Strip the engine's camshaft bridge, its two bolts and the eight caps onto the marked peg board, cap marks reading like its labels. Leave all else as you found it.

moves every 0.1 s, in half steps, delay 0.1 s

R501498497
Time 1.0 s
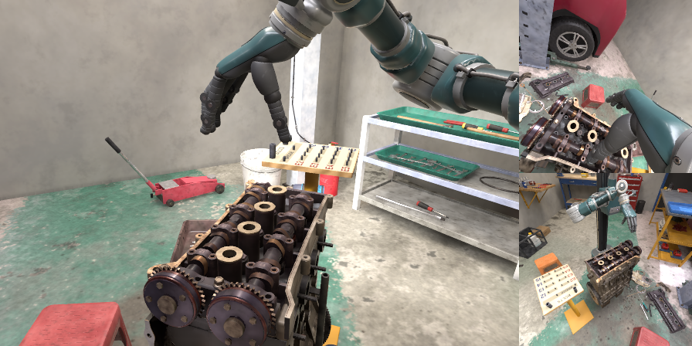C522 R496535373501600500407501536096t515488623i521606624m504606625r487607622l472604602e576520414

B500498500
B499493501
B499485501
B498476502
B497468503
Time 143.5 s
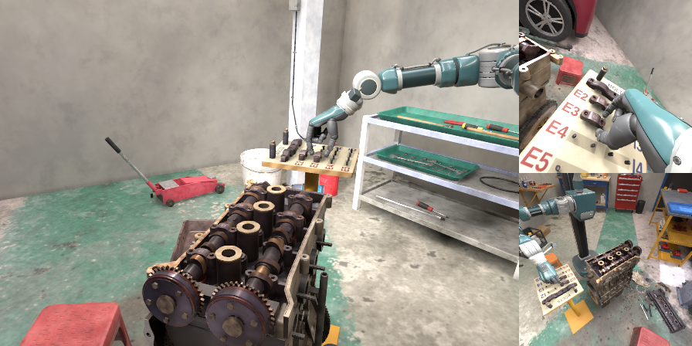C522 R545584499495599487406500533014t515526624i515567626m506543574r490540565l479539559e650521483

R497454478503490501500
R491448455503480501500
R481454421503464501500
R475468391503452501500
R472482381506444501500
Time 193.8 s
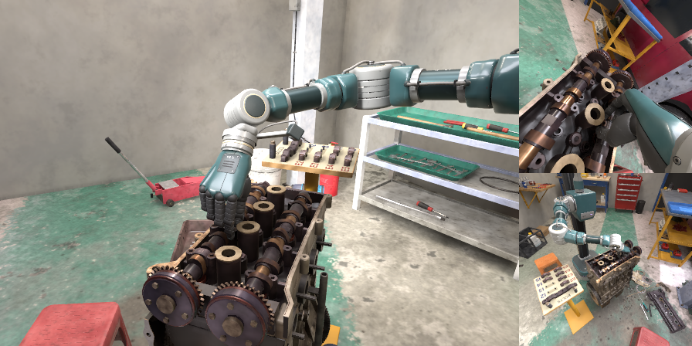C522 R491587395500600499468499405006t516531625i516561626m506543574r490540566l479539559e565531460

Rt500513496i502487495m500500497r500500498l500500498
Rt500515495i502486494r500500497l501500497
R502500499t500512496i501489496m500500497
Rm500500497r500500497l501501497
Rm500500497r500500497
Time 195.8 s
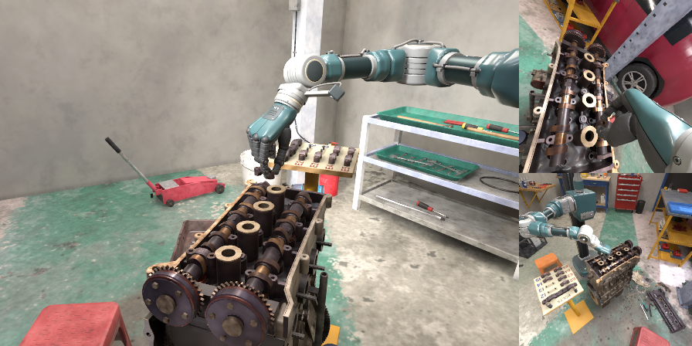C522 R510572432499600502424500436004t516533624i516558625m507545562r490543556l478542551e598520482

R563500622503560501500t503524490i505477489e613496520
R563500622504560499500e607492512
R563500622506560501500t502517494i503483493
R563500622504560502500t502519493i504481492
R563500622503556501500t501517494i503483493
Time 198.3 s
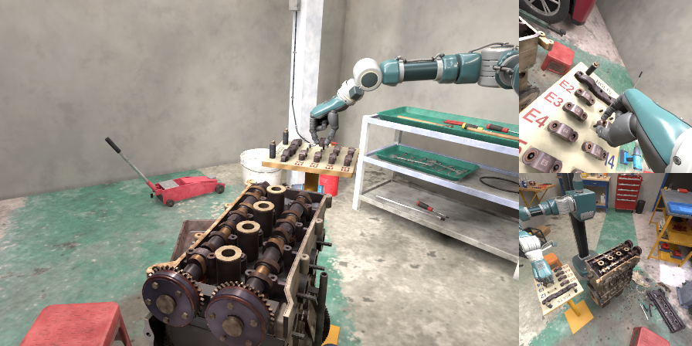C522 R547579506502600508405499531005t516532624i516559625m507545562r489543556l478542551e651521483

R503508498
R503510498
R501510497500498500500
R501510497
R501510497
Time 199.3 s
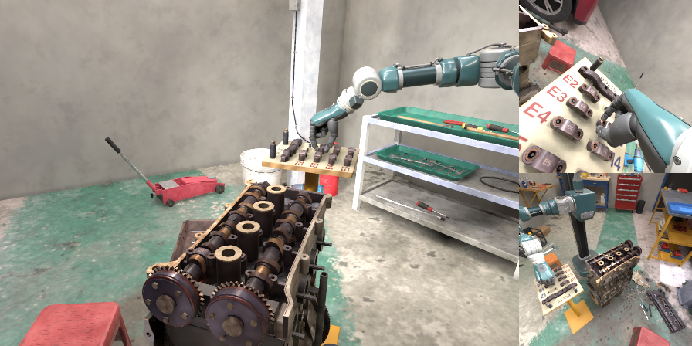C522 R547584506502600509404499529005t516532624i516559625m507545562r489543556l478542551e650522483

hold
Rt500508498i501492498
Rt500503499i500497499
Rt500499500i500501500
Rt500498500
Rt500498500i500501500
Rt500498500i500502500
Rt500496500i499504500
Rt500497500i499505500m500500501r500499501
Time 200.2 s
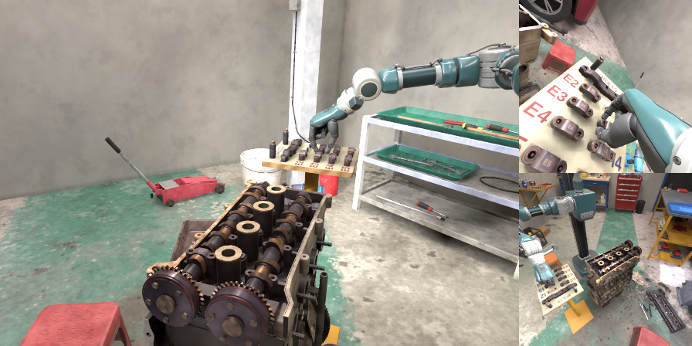C522 R548585506502600509404499529009t516529624i516562625m507545562r489543556l478542551e650522483

Rm500499505r500498503l500498503
Rt499500500m500499504r501497505l501497504
Ri500501500m500499507r500498506l500499504
Rt499500500m500500503r500500504l500500502
Rr500500504l500500502
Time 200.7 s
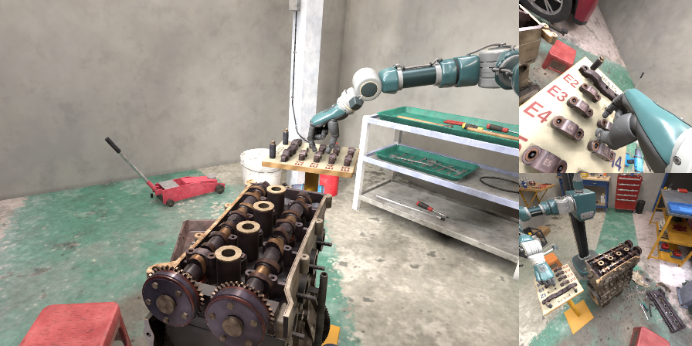C522 R548585506502600509404499529013t515527624i515567625m507544569r490540562l478540555e650522483

Rm499500502r500500502
Rr500500502l501500502
R501496497r500500502
R501482497m500500502l500500502
R500466493m500500502
R491452480500494500500m500500502
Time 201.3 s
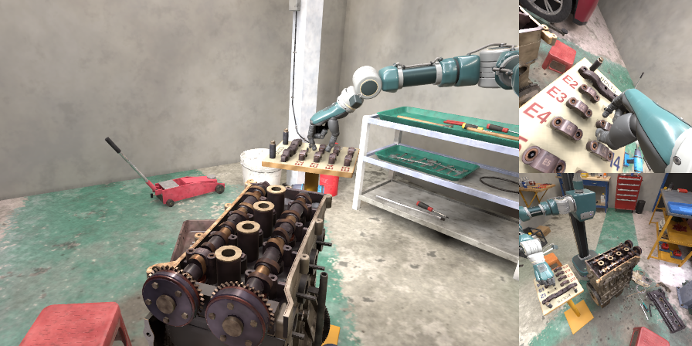C522 R547581506501600509404499529013t515527624i515567626m506543572r490540566l478540559e651522483

R480446460500488500500m500500502
R459454429499478498500l501499501
R445468402499470498500
R437480386499466498500
R437488383499462498500
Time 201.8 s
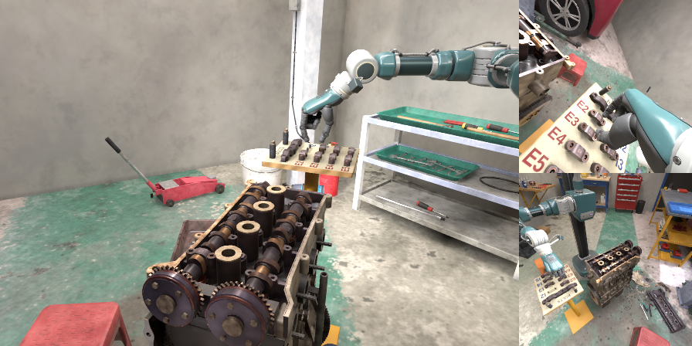C522 R538572490501600508401500512013t515527624i515567626m506543574r490540566l479539560e646521485

R437494383498458497500
R436498384496458498500
R435498382497456499500
R435500382497454499500
R435500382497452499500
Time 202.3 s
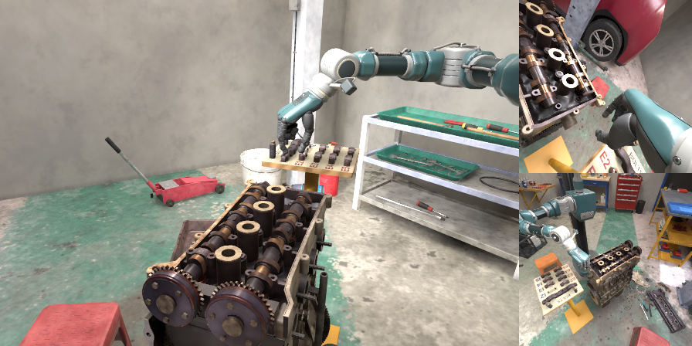C522 R521571461500600507403501475013t515527624i515567626m506543574r490540566l479539560e626522487

R436500384496452498500
R437498383496452498500
R437498383497454499500
R436498384497454499500
R436500384499454498500
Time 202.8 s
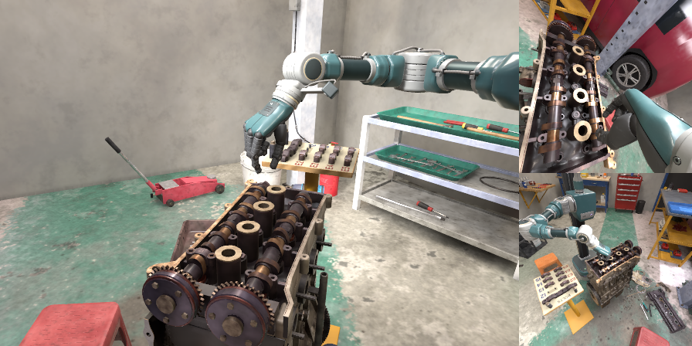C522 R504571431499600504422502437013t515527624i515567626m506543574r490540566l479539560e598525482

R435498382499456498500e389460440
R436498381497458499500e391458429
R435496387498462501500e400484420
R439508385497464499500e400518406
R437512386497468499500e409518398
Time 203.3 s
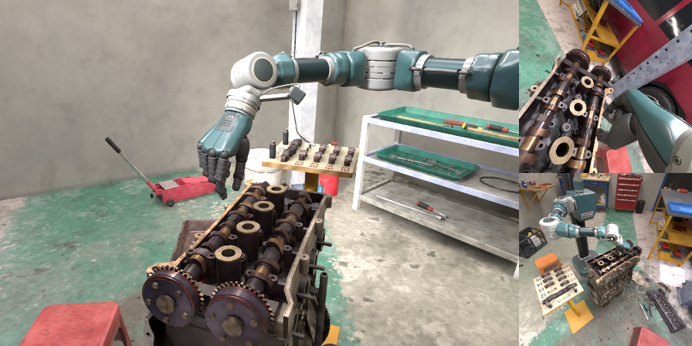C522 R487572401500600501452501412013t515527624i515567626m506543574r490540566l479539560e569521465

R440520391499472498500
R453532409500482500500
R466536431
R480534463499498503500
R492528484
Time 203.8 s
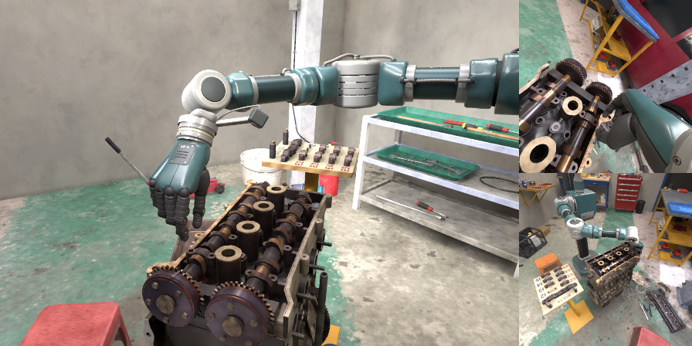C522 R474579378501600500468501405013t515527624i515567626m506543574r490540566l479539560e551527441

R499516496
hold
hold
hold
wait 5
R504508499
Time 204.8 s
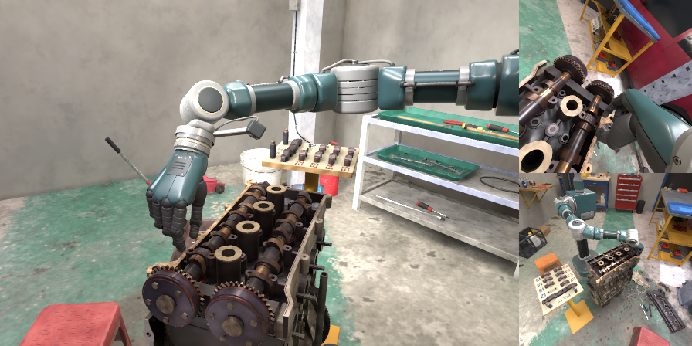C522 R473582377500600500468500405013t515527624i515567626m506543574r490540566l479539560e550529438

R506516501
R504522499
R503520498
R502518496
R502514496
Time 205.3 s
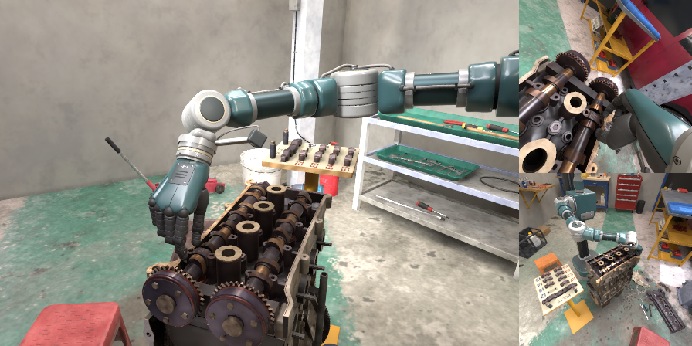C522 R474586378500600500468500405013t515527624i515567626m506543574r490540566l479539560e550531439

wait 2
R502498499
hold
Rt500502500i500497500
Rt500504500i500494500
hold
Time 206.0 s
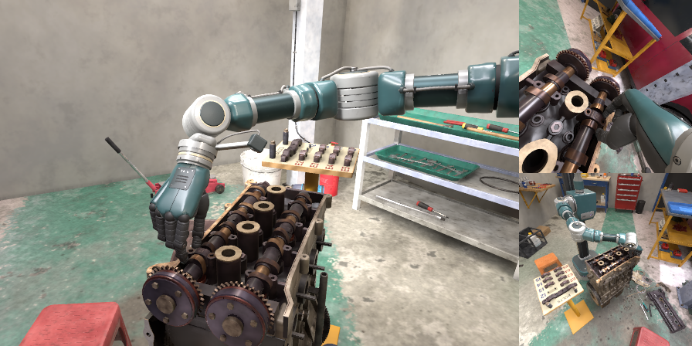C522 R474588378500600500468500405011t515528624i515566626m506543574r490540566l479539560e551533439

Rt500504500i501494500
Rt500503500i501494500
Rt500503500i500498500
Rt500503499i501494498
Rt501513496i502485494m500500498r500500497l500501498
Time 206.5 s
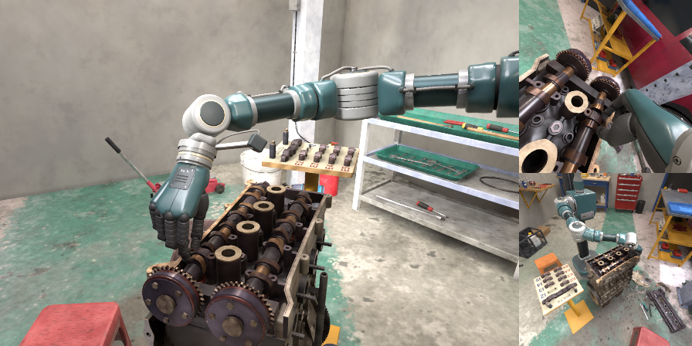C522 R474587378500600500468500405005t515532624i516560626m506543574r490540566l479539560e551532438

Rt502522492i504476490m500500497l501500497
R502500499t502524491i504475489m500500497r500500497l501500497
Rt502524491i504475489m500500497r500500497l501500497
Ri501474488m500500497r500500497
Rm500500497r500500497l500500498
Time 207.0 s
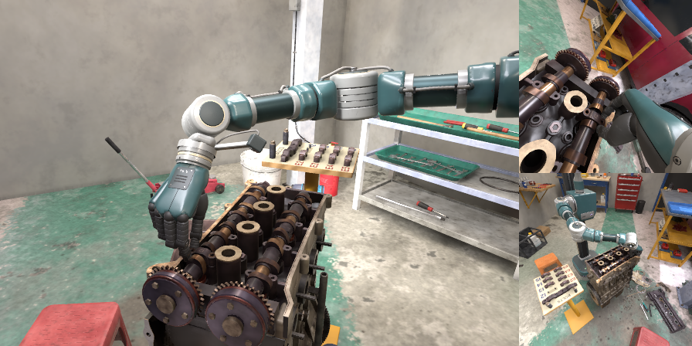C522 R474588377500600500468500405002t515534624i516559625m506543570r490540562l479539556e550532438

Ri505475489m500500497r500500497l500500498
hold
R502498499t503523491m500500497r500501497l500501498
R502490499
R502478499m500500497l500501498e496484498
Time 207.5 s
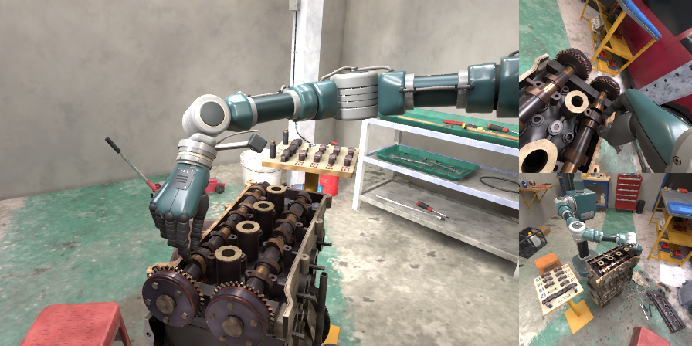C522 R474587378500600500468500405003t515533624i516559625m506544566r490540558l479540553e551533439

R504458502500502500500e499474506
R507442510500504500500m500501498r499501499l500501499e502470513
R520442537500512500500e521468546
R534452571499520498500e541470574
R549468600497528499500r500502499l500501500
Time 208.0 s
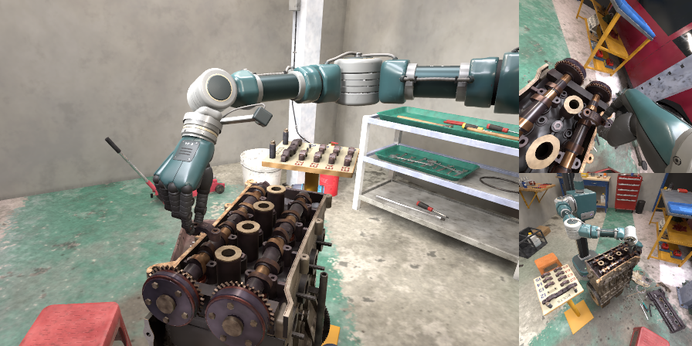C522 R476576383500600500462500407003t515533624i516559625m506545563r490541557l478541551e552526443

R555482613497532499500
R558492618497536499500
R557496616499538498500e592486585
R557498616499542498500
R555498617499544498500
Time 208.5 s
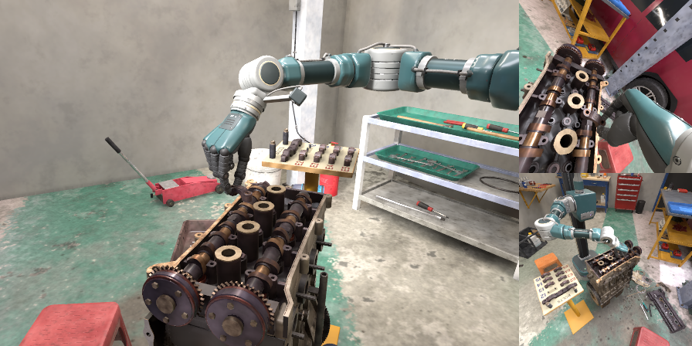C522 R490573413500600498436499423003t515533624i516558625m506545563r490543556l478542551e574522469

R556498619497544499500
R556498619497544499500e602494547
R558500618496546498500e602492540
R558500618498548497500e598494530
R558500618499546498500e595496523
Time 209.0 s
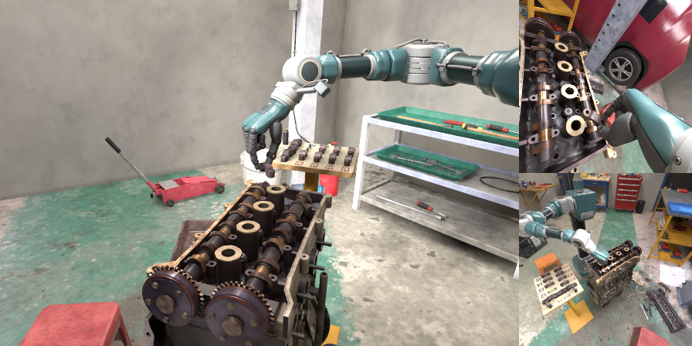C522 R505572444500600495410498456003t515533624i516558625m506545563r490543556l478542551e601520483

R556498619499546498500
R556498619497544499500
R557498616497544499500
R558498618499542498500
R558498618499540498500
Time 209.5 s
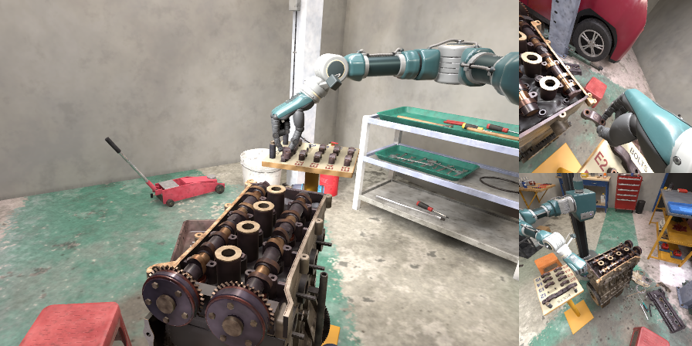C522 R520572474498600493400498495003t515533624i516558625m506545563r490543556l478542551e625520487

R556500619499538498500
R557500616500536500500
R556502614500532500500
R554508611499528498500
R545514595499518498500
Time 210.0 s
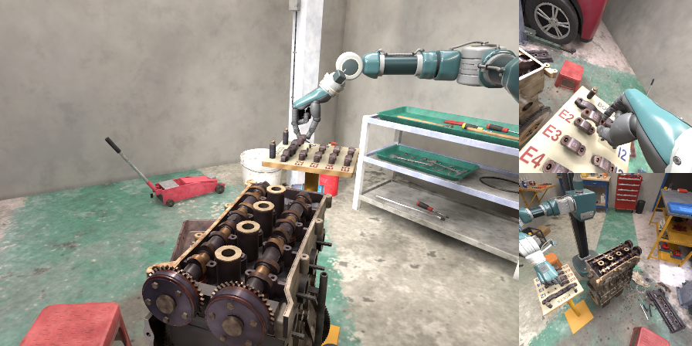C522 R534573505497600492404499526003t515533624i516558625m506545563r490543556l478542551e639521486

R536516575
R524518546
R513516523
R506510505
hold
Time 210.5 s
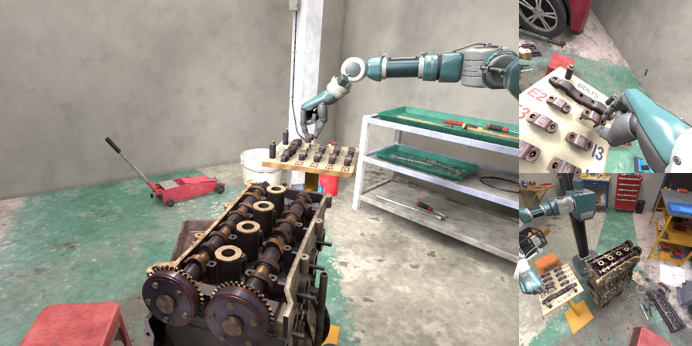C522 R541578520497600492405499532003t515533624i516558625m506545563r490543556l478542551e642522485

hold
R501498497
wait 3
Rt504524490i505476489
hold
R499498496
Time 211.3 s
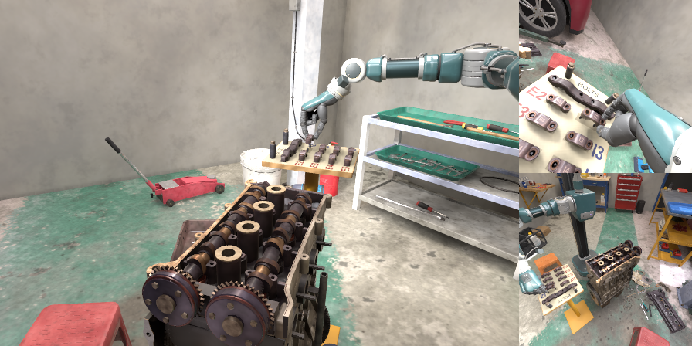C522 R541578520497600492405499532003t516534624i516559625m506545563r490543556l478542551e642522485

hold
hold
hold
R502500496503498501500
R501504494503494501500
R501508494504492499500
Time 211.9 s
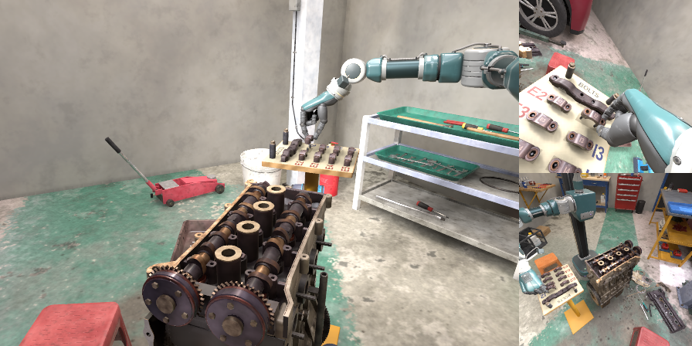C522 R541578520497600493405499531003t516534624i516559625m506545563r490543556l478542551e642522485

R499510496
R499510496
R501510497
R502510499
R501510497
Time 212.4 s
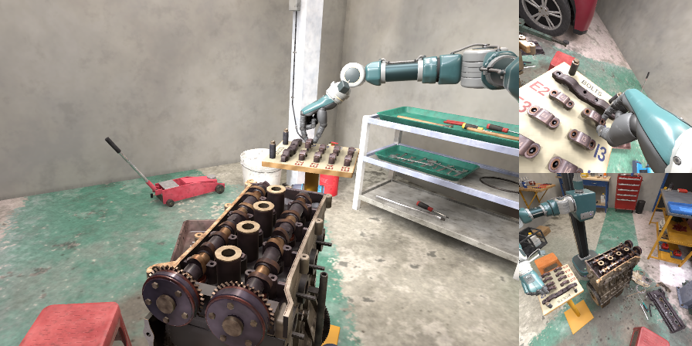C522 R541581520497600495404499528003t516534624i516559625m506545563r490543556l478542551e641522485

R501510497t502523491
R501510497
R501510497
hold
hold
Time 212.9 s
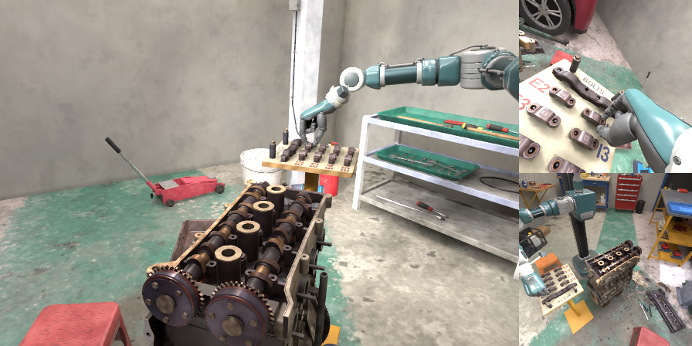C522 R541584520497600494404499528003t516534624i516559625m506545563r490543556l478542551e641523486

hold
Rt501513496i502486495
Rt500501500i500499500
Rt500499500i500501500
Rt500499500i500501500
Rt500498499i500501499
Rt500498500i499502500
Rt500495500i499507500m500500502r500499502l500499501
Ri500506500m500499507r500498506l501498505
Rt500498500m500500506r500499504l500499503
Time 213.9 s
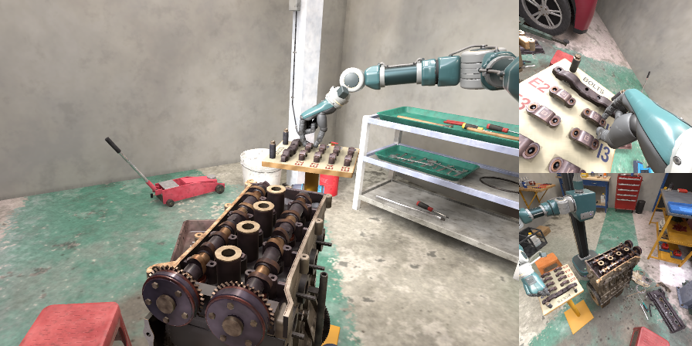C522 R541584520497600494404499528010t515529624i515563626m506545563r490543556l478542551e641523485

Rm500500503r500497504l501498505
Rm500499504r500498504l500500503
Ri499501500
Rm500500505l500500502
Ri499502500m500500502r500500502
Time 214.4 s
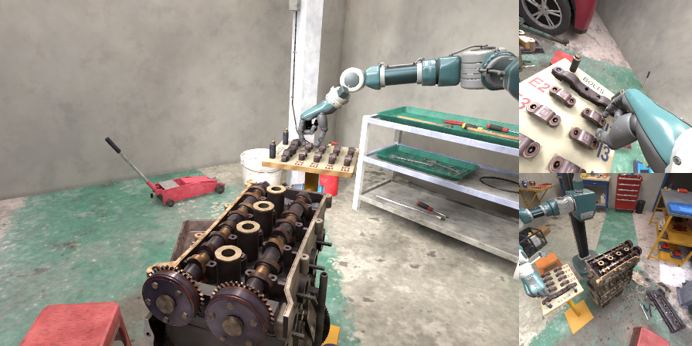C522 R541584520497600494404499528012t515527624i515566625m506543571r490539564l478540557e641523485

Rm500501502r500501502
R501490497t500497500i500506500l501500501
R501474497i500507501
R506446498l501499501
R518412495i500501500
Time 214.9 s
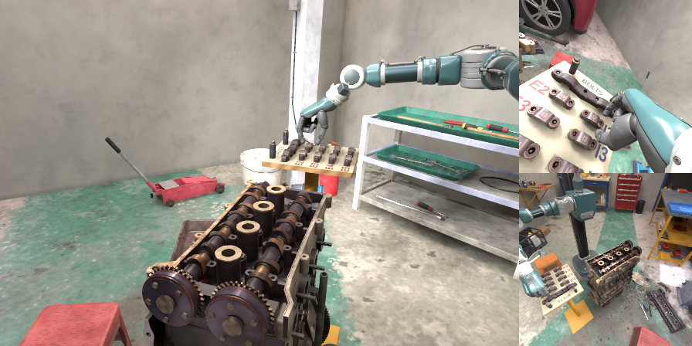C522 R541581520497600495404499528018t515525624i515571626m507544574r490540566l479540559e641523485

R542390494502502499500i500498500
R572392492505504497500
R591410491507506496500
R588430491507506496500
R570448493504504495500
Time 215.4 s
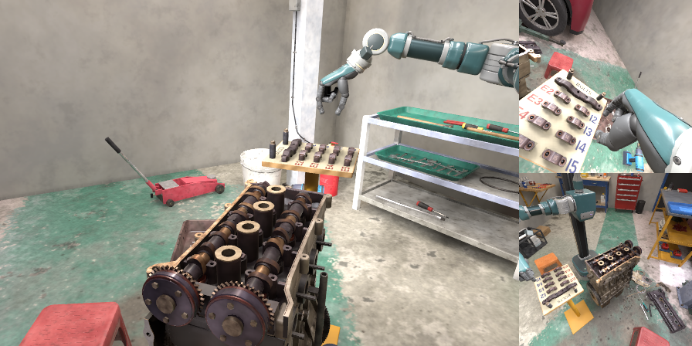C522 R556557519499600499405499531018t515524624i515570626m507544574r490540566l479539560e653520482

R547468495502502496500
R527482496
R512492497
hold
hold
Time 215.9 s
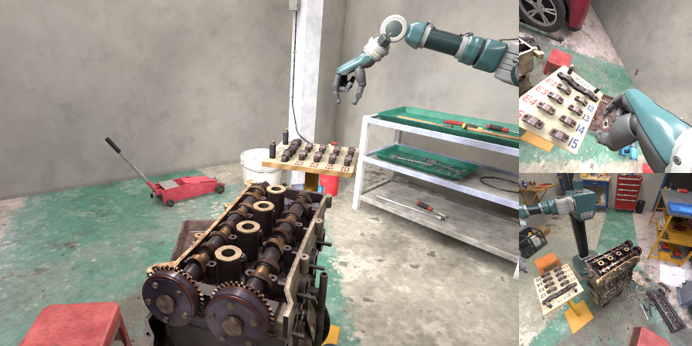C522 R565551518501600500405501532018t515524624i515570626m507544574r490540566l479539560e661520479

hold
hold
hold
hold
hold
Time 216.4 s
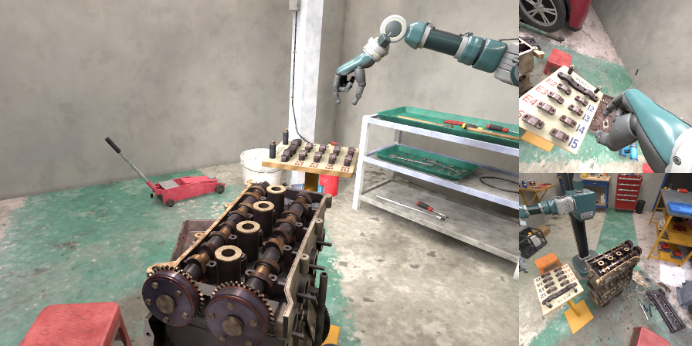C522 R565551518501600500405501532018t515524624i515570626m507544574r490540566l479539560e661520479

hold
hold
hold
hold
hold
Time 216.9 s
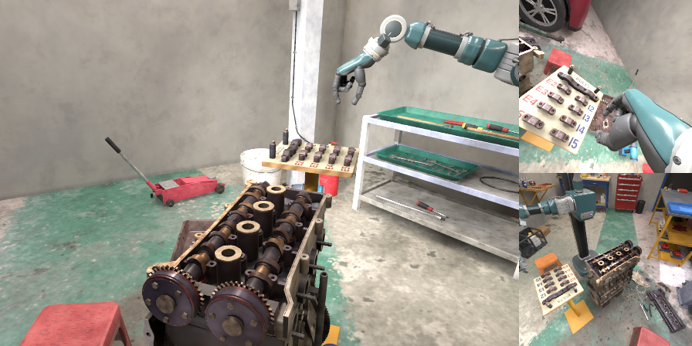C522 R565551518501600500405501532018t515524624i515570626m507544574r490540566l479539560e661520479

done
